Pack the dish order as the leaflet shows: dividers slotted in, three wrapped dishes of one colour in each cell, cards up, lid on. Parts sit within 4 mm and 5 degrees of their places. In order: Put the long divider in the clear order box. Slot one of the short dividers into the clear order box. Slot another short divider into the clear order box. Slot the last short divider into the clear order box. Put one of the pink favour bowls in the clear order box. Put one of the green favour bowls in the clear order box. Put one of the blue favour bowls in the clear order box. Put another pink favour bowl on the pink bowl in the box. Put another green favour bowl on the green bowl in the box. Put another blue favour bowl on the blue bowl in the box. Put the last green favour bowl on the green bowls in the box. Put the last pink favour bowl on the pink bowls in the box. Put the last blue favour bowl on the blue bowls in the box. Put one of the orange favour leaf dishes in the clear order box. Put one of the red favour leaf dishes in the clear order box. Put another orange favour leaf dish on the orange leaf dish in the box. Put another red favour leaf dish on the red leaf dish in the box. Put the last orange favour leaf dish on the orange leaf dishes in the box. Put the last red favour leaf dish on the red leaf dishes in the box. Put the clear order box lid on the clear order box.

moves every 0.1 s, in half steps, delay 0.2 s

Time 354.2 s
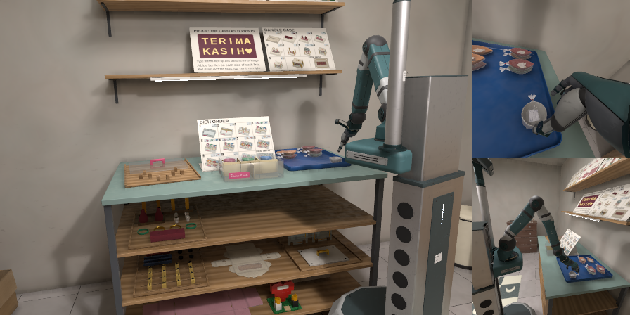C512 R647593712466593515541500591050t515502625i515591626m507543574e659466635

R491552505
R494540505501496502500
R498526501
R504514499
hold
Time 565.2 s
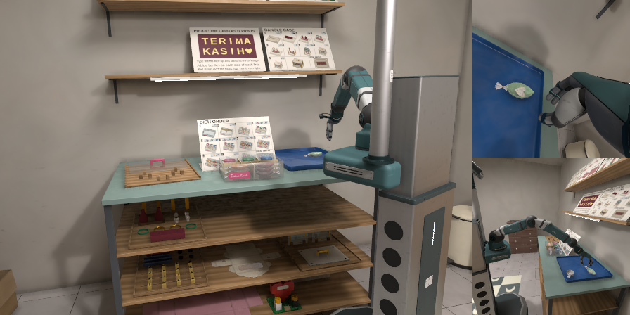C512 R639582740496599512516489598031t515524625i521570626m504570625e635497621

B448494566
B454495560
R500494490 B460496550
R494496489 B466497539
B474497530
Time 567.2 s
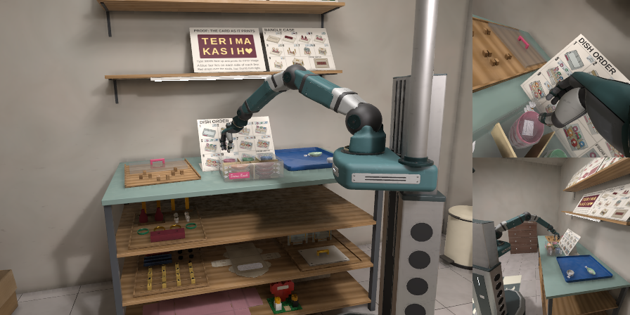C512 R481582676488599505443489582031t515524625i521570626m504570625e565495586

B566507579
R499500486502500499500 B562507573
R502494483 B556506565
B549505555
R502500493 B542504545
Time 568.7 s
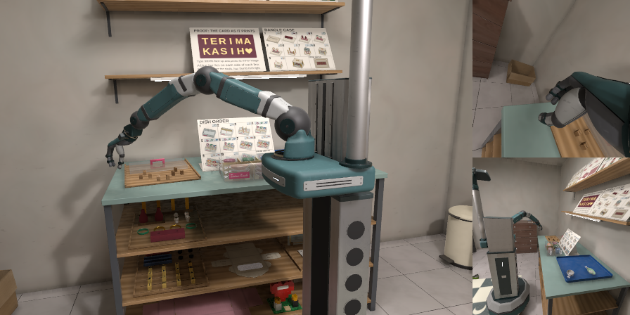C512 R372582603487599500415489551031t515524625i521570626m504570625e480497550

R496500485 B554497417
B559496412
R511492494 B562495410
B564494409
B565493412
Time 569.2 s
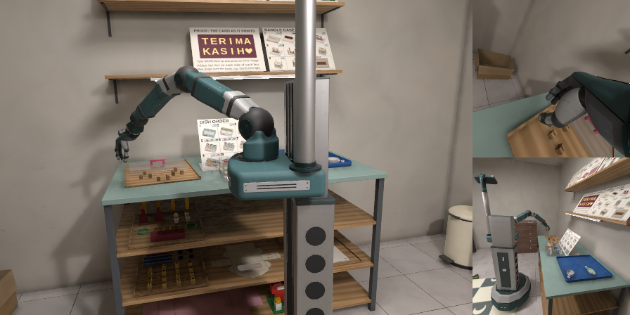C512 R369583638488599503428489568031t515524625i521570626m504570625e464495564

B564493415
B561493420
B557494428
R496498488 B551495438
R494500489 B544495447
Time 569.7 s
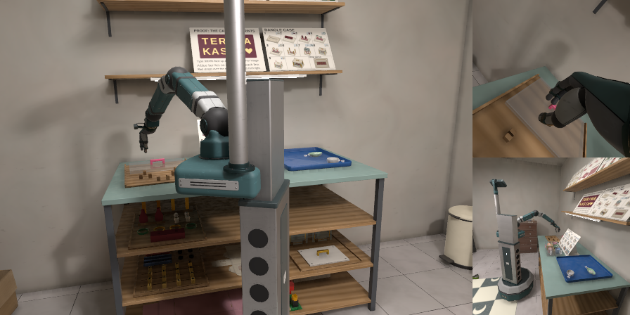C512 R383582692489599507455489589031t515524625i521570626m504570625e449494588

B537496457
R495498491 B528497470
B518497484
R521514517 B509497493
R512502503
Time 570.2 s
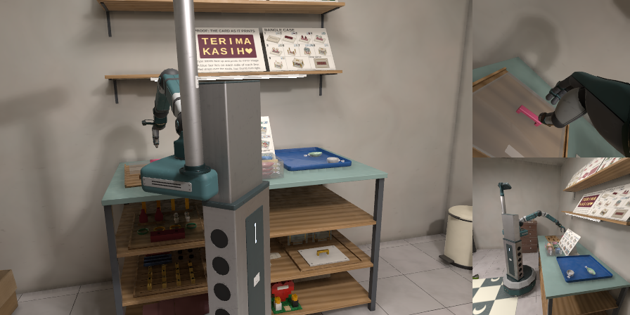C512 R391580713491599510470488595031t515524625i521570626m504570625e442496607

hold
R512498499
hold
hold
hold
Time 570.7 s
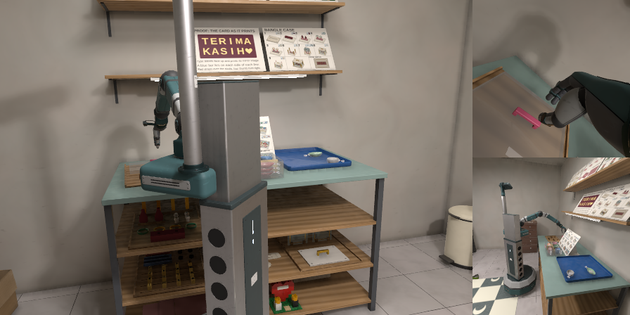C512 R392582717491599509471489595031t515524625i521570626m504570625e440497609

hold
hold
hold
B500500500
R509512498
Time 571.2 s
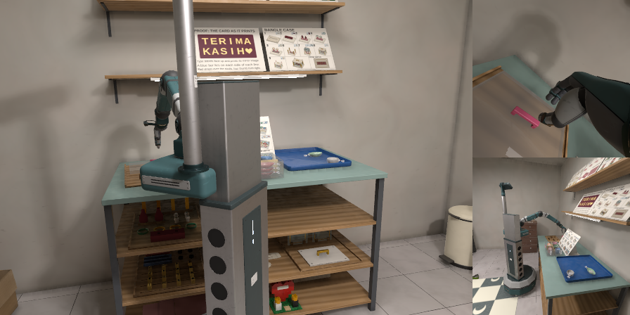C512 R393582717491599509472489595031t515524625i521570626m504570625e441497609

R504528499
R502542499
R499550498501498502500
R500552497
R500548497
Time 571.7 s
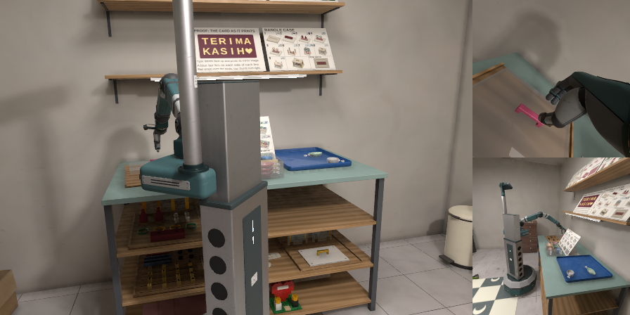C512 R392587717491599509471489595031t515524625i521570626m504570625e440500610

R504542499
R507534500
R510528500
R510524500
R512518499
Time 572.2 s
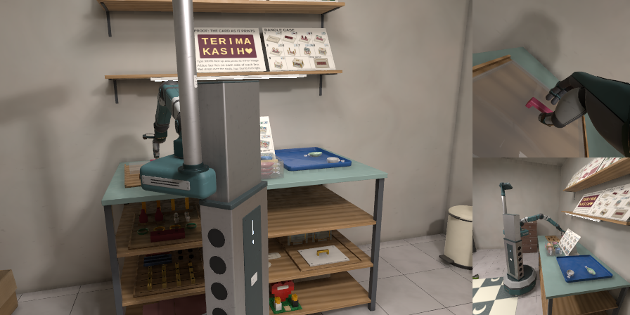C512 R390600716490599509471488595031t515524625i521570626m504570625e438507612

hold
hold
Rt500504500i500495500m500496500
Rt500506500i500494500m500495500
Ri500493500m500495500
Rt500505500i500493500m500494500
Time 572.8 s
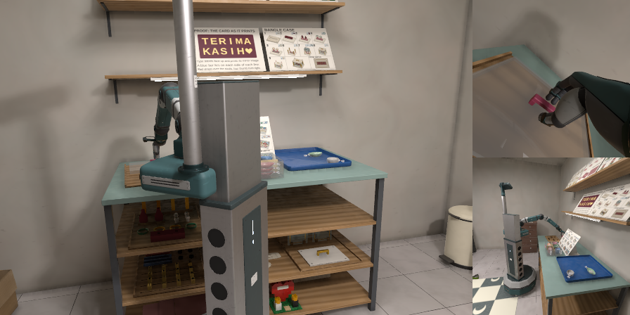C512 R390602716490599509471488595030t515524625i521569626m504569626e438509613

Rt500505500i500493500m500495500
Ri500493500m500494500
Rt500505500i500499499m500494500
Rt500500499m500494500
Rt500504499i500494499m500498499
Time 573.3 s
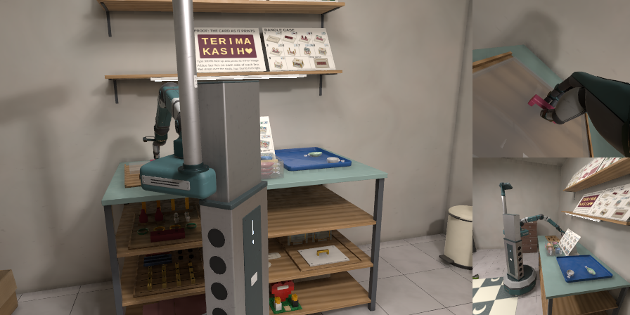C512 R390602716490599509471488595013t515532625i521559626m504561626e438509613

Rt501515495i499486496m500495497
Rt503526490i498480493m501492495
Rt504531487i498478490m501490495
hold
hold
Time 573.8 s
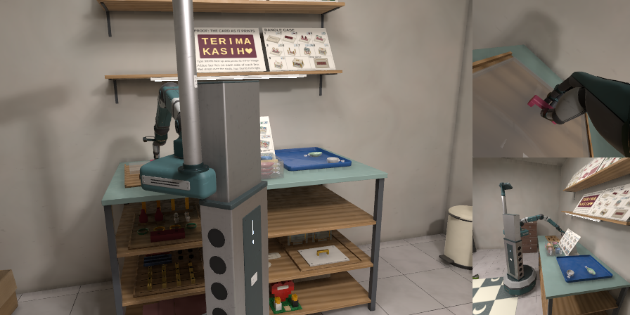C512 R390602716490599509471488595009t515533624i520556626m504557625e438509613

hold
R508500501500498500500
hold
R510500500
hold
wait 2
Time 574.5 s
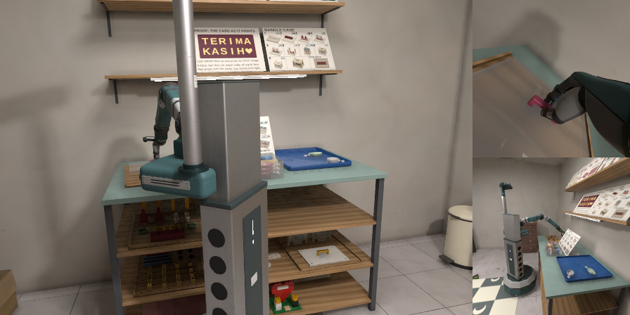C512 R390602716491599509470489595008t515534624i522556626m505557625e438509613

R510484500
R510462500
R510434500
R514418495
R523418475
R536434445
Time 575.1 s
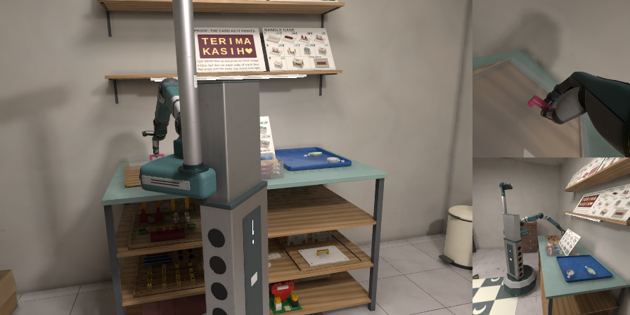C512 R390593716491599509470488595008t515534624i522556626m505557625e438504611

R545454420498500501500
R551472405
R554484400
R555486397
R555484397
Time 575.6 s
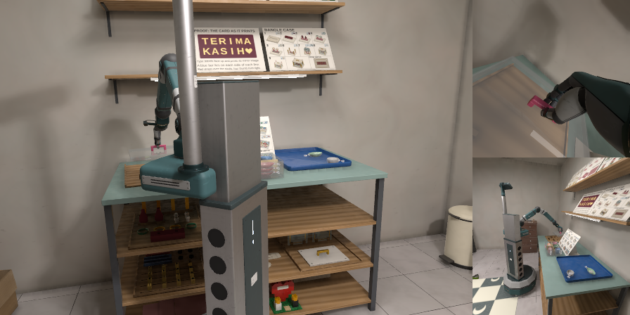C512 R398579698490599510471488595008t515533624i522556626m505557625e444481599

R553484399498500501500
R554486403
R552488407
R544490429
R533494452
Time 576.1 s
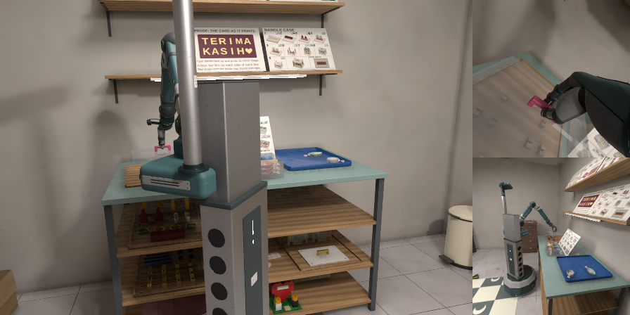C512 R409575671490599510471487595008t515533624i522556626m505557625e451464582

R525498476
R517500492
hold
hold
hold
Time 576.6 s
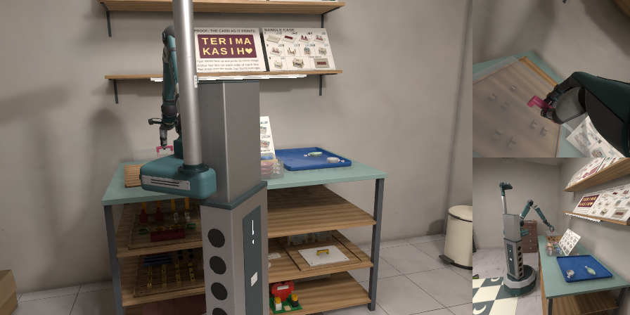C512 R413574661490599510471488595008t515533624i522556626m505557625e454459574

B497500500
B490500499
B480500497
B471500494
B463500492
